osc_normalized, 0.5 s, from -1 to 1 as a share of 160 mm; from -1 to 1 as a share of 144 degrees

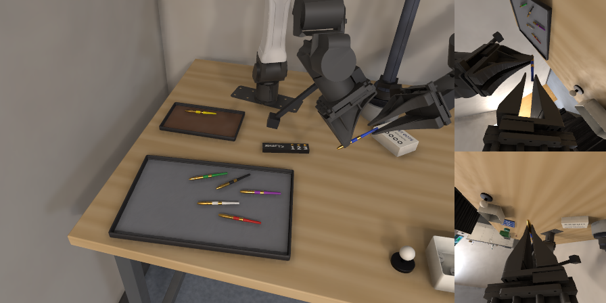R 330 -43 927, -9 62 -78, -82 -49 -29, 5. L 291 6 951, 71 -61 -35, 16 63 -76, 16. Camera 958 12 1398, -69 -33 -64, -43 90 0

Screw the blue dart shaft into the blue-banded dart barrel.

[0.000, 0.000, 0.000, 0.000, 0.000, 0.000, 0.98, 0.004, 0.007, -0.013, -0.176, 0.208, 0.142, 1.00]
